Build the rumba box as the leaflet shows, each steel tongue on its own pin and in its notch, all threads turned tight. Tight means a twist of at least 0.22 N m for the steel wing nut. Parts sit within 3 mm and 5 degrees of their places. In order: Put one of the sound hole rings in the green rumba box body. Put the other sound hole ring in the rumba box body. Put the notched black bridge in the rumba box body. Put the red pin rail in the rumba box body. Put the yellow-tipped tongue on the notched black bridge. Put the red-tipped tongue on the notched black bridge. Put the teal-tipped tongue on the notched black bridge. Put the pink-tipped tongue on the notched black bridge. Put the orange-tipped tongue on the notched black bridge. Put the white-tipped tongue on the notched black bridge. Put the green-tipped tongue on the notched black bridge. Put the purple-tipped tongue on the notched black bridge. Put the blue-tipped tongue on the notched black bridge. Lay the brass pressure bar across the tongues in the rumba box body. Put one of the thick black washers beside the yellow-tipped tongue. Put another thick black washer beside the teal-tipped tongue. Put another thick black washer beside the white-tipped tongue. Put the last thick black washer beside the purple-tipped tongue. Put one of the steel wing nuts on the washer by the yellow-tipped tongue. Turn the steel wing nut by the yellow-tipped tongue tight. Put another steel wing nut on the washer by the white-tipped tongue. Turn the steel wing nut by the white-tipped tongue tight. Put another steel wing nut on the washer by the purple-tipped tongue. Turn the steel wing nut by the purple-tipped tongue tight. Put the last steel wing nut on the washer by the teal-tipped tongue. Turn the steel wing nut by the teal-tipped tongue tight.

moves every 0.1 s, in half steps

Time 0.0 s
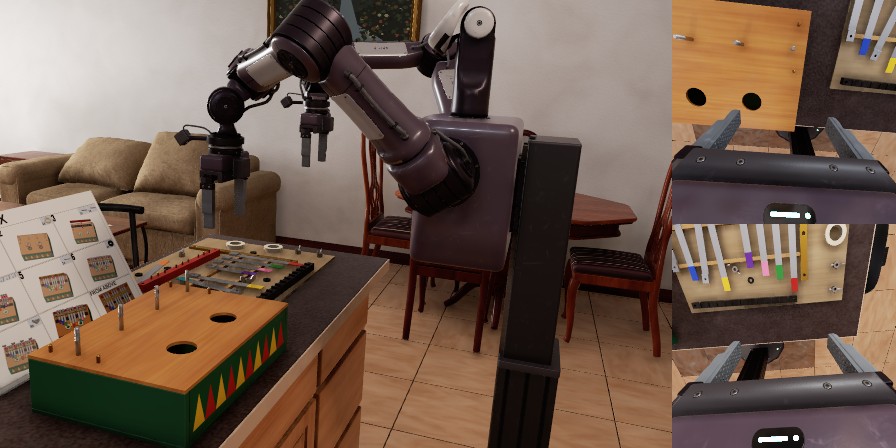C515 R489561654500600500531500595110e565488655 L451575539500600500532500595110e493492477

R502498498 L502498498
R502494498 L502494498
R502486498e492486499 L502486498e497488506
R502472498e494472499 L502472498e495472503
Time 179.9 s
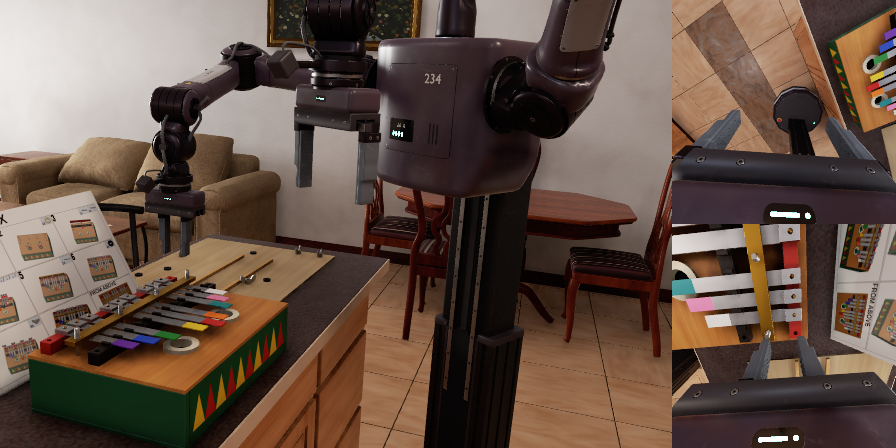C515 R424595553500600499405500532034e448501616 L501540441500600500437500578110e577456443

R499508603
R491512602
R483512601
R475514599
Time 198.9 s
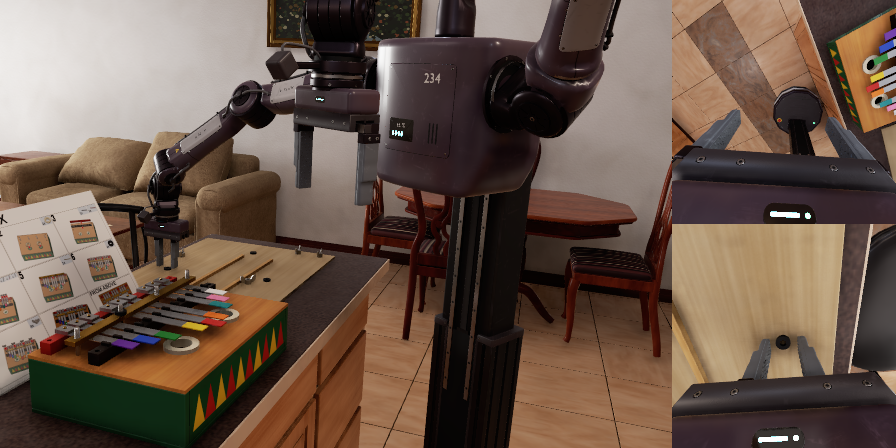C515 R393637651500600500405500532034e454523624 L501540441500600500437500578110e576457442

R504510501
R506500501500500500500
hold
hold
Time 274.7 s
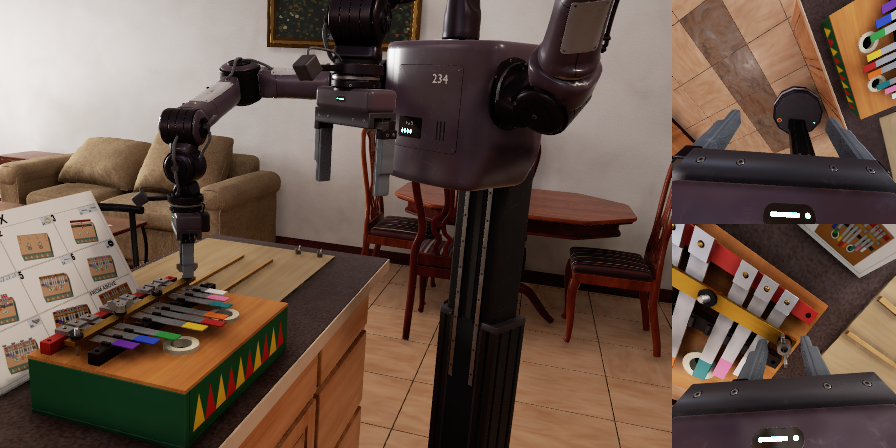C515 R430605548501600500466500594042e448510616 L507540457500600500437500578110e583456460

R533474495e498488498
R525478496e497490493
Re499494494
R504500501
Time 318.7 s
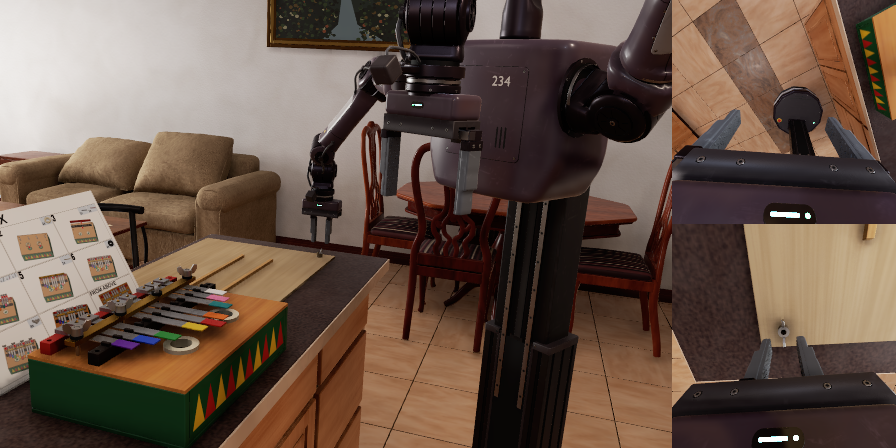C515 R495627698500600500404500529032e529505651 L529540434500600500437500578110e603456436

hold
R500516498500502500500
R504534501500506500500e510554501
R504542501e524578500
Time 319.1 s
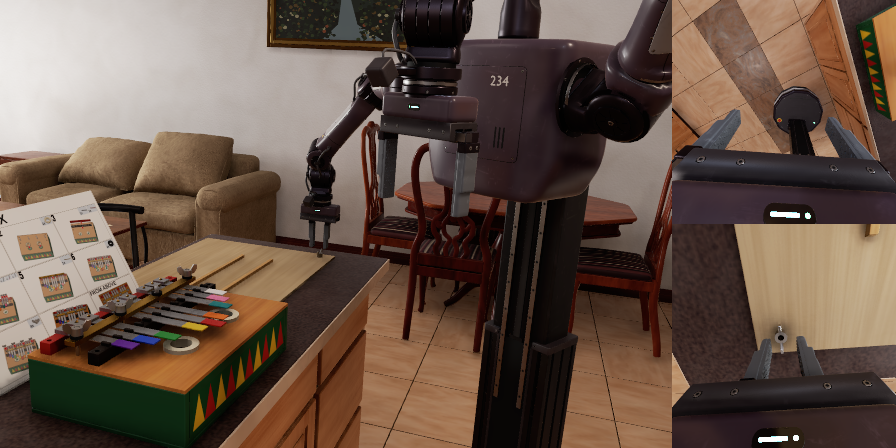C515 R494630698500600500405500531032e530510651 L528540433500600500437500578110e603456436

R506542499e521580493
R505528497e509552493
R503512496e501522494
hold
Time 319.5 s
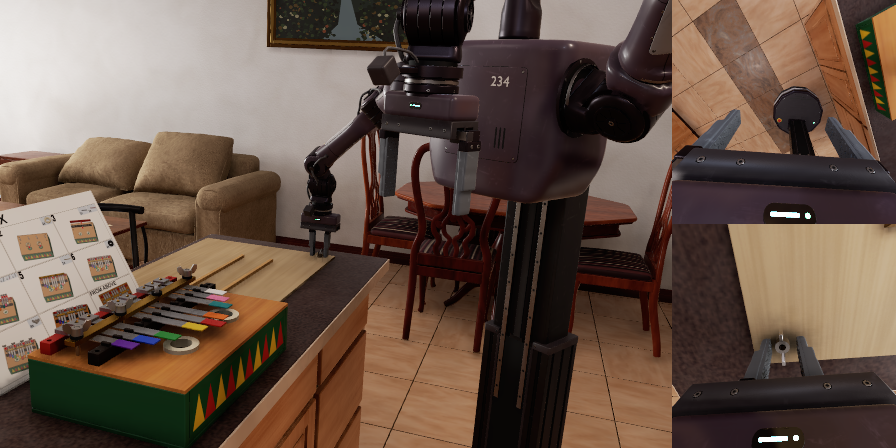C515 R495637698500600500405500531032e533522650 L528540434500600500437500578110e603456436

hold
hold
R504498501500500500468
hold
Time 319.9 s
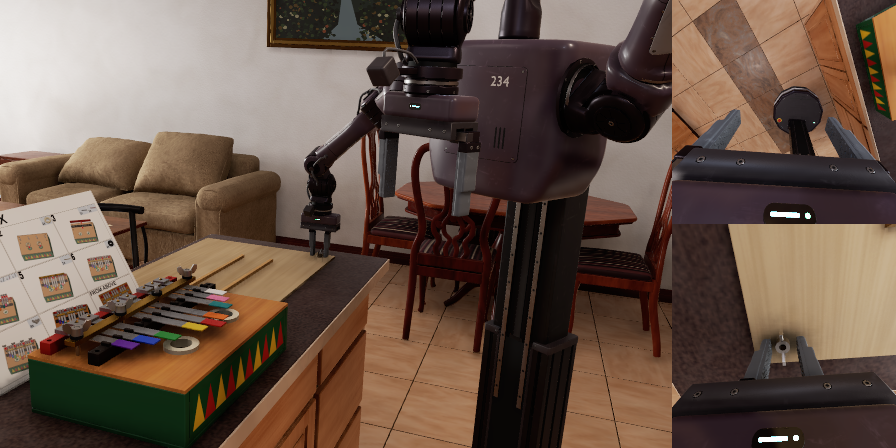C515 R495637697500600500405500531032e533522650 L528540433500600500437500578110e603456436

hold
hold
hold
hold
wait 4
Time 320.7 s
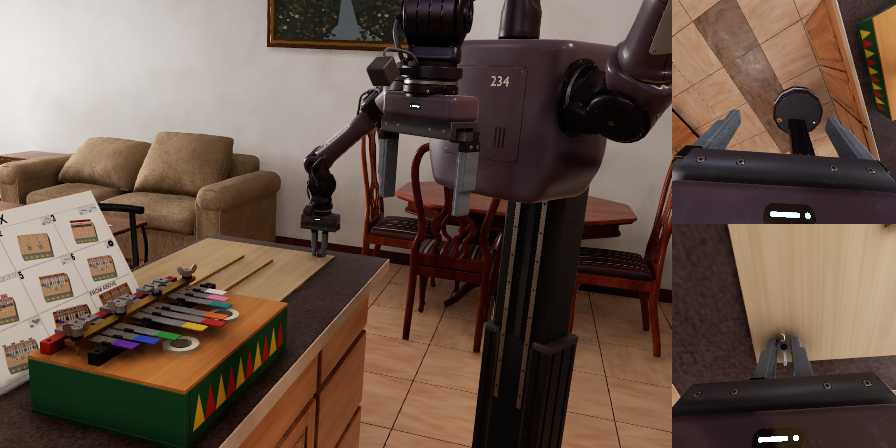C515 R495637698500600500405500531017e532522650 L528540434500600500437500578110e603456436

R504498499
hold
R502498498
R502498498
hold
R502496498
R501484492
R497470479e525486506
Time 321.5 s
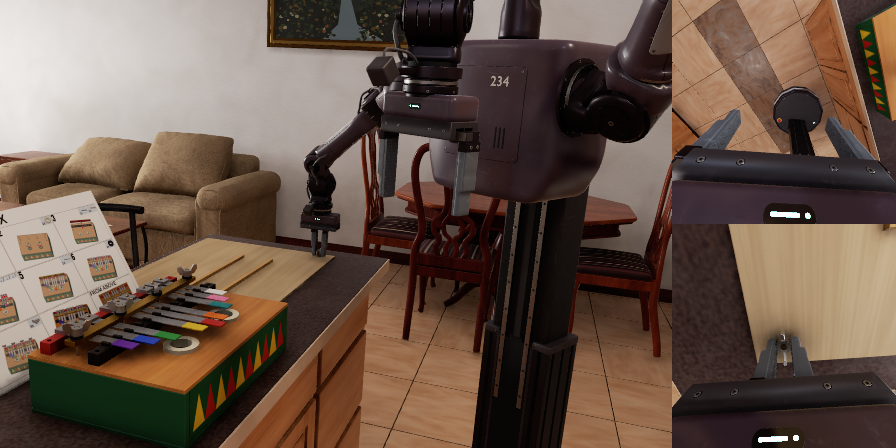C515 R495637697500600500405500531017e534520651 L528540434500600500437500578110e603456436

R483464451e536482505
R471466423e532474505
R464468406e518470505
R461468399
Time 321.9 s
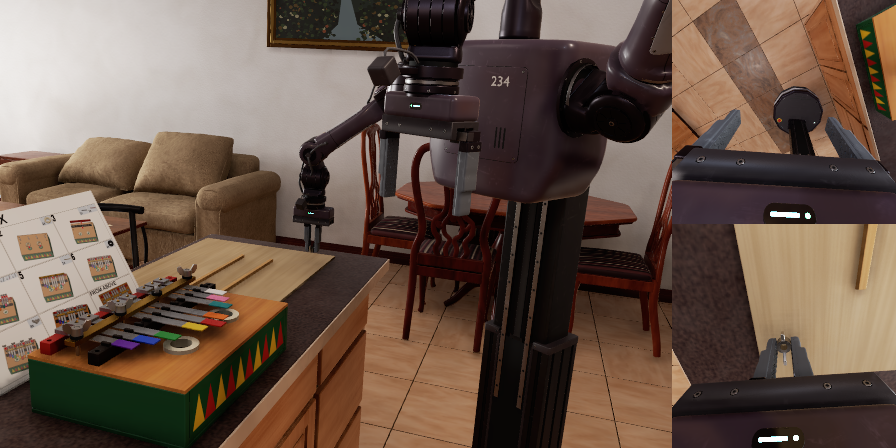C515 R490630685500600500405500531017e541515652 L528540434500600500437500578110e603456436

R461470399
R460470401
R462470401
R462470401e490506499
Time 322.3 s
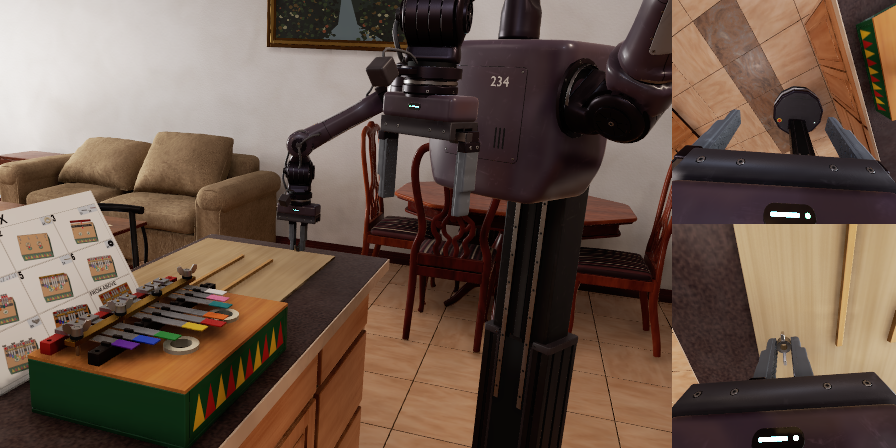C515 R480623662500600500405500531017e541512652 L528540433500600500437500578110e603456436

R462470399
R462470399
R462470401
R460468401e451512493
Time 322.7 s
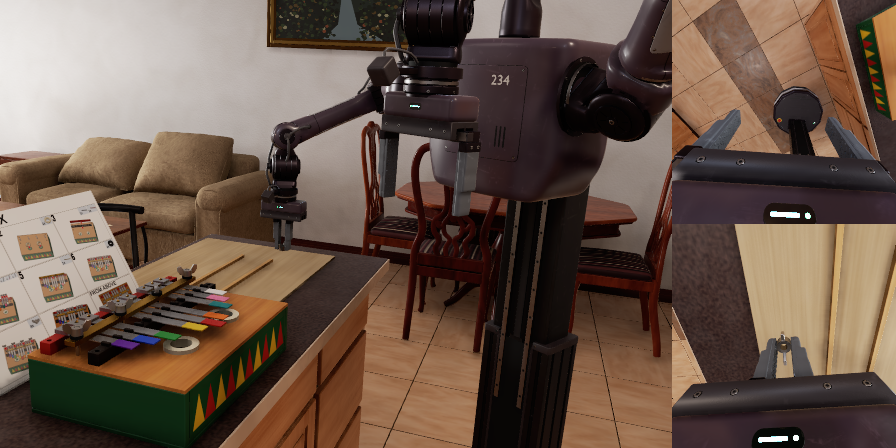C515 R470616638500600500405500531017e534513652 L528540434500600500437500578110e603456436

R460468401e447506492
R460468401e433490488
R464470402500500500500e418480480
R462470399e421482476
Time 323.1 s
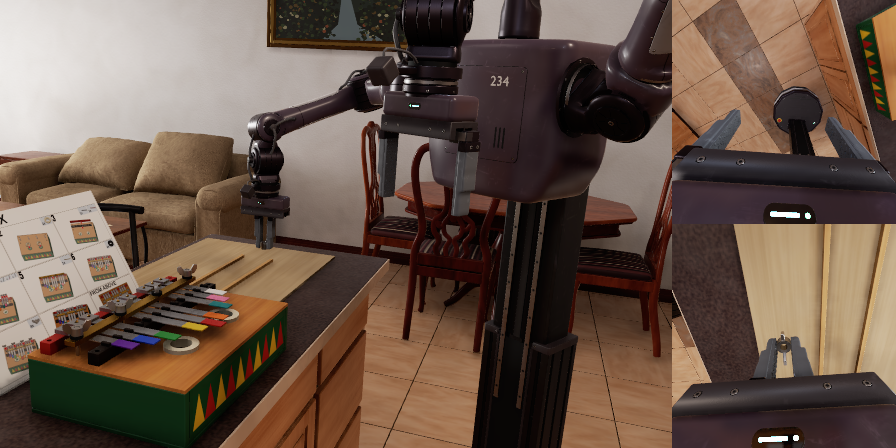C515 R462610619500600500405500531017e520512649 L528540434500600500437500578110e603456436

R464470400
R462468401
R460468401
R460468401
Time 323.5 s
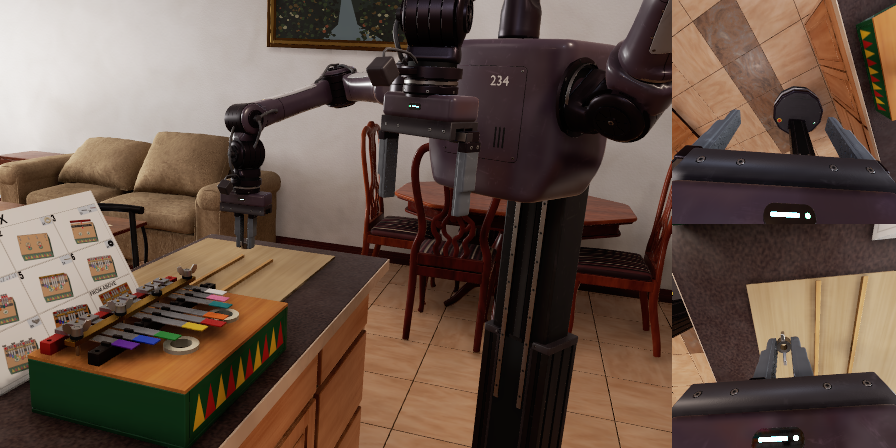C515 R451603594500600500405500531017e503510641 L528540434500600500437500578110e603456436

R462468401
R462470401
R462470401
R462472401e431482419 Le493500503
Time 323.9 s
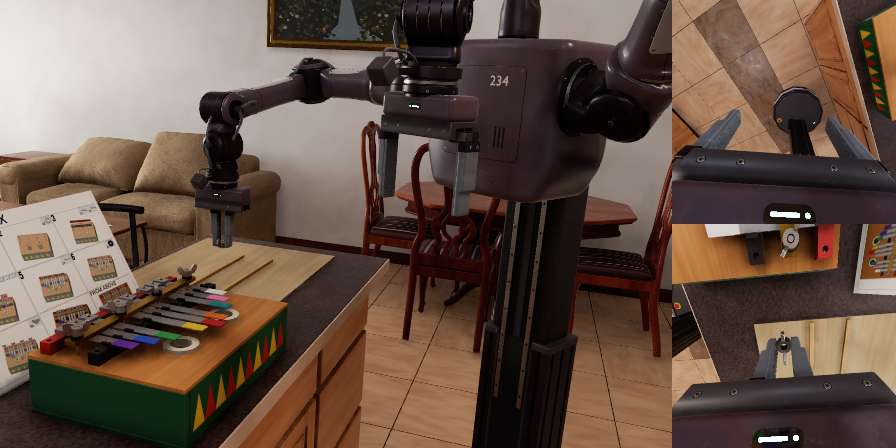C515 R443597575500600500405500531017e486508627 L528540434500600500437500578110e603456436

R462476399e436480414
R461480399e443480409
R462490399e449480397
R461498397e456478390
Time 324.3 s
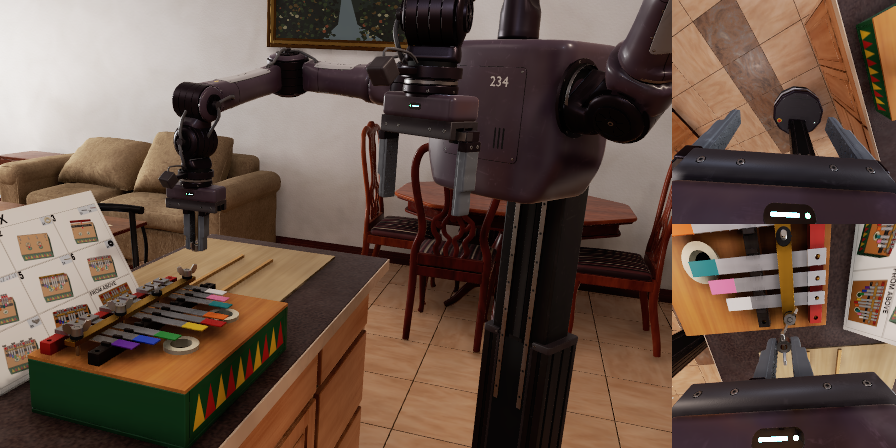C515 R433593550500600500405500532017e474503607 L528540433500600500437500578110e604456436

R461504397e463484379
R462508401e474494379
R468510416
R478506434
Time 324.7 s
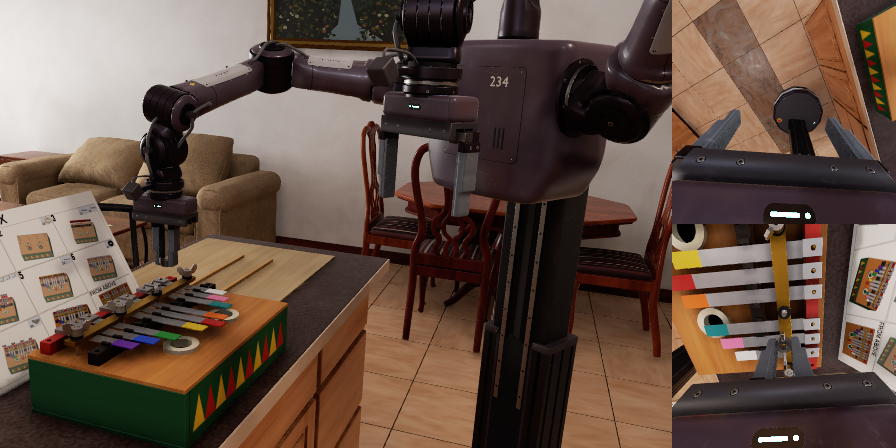C515 R424595528500600500405500531017e468501583 L528540433500600500437500578110e604456436

R491502466
R499498492
hold
hold
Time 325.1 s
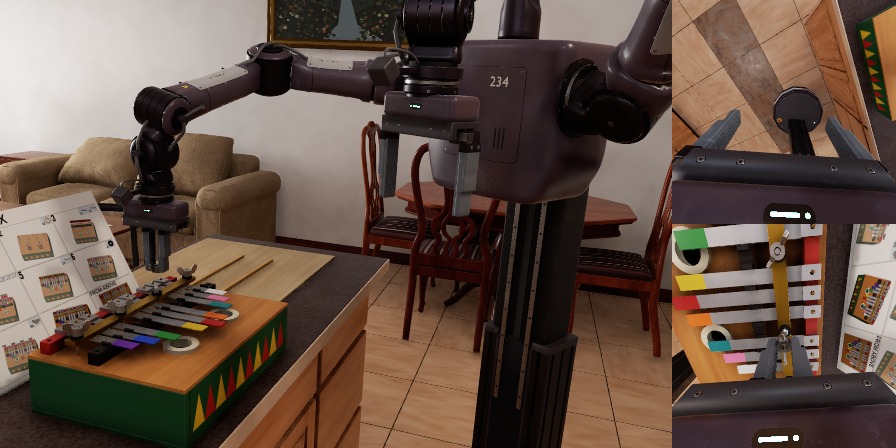C515 R422595524500600500405500531017e468502578 L528540433500600500437500578110e604456436

hold
hold
R502512498
R500526498
